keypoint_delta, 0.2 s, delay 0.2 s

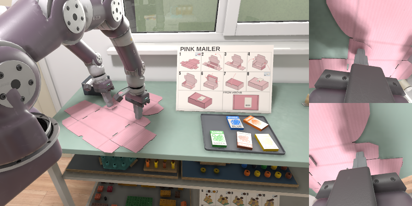R -88 496 709, -2 100 6, 79 5 -61, 0. L -238 504 826, 20 98 -9, 78 -21 -60, 0. Base. Camera 524, -2 52 85, 100 4 0

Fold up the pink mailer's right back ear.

R549506463510501492510499491 L498510501499500499499499499 B500500500
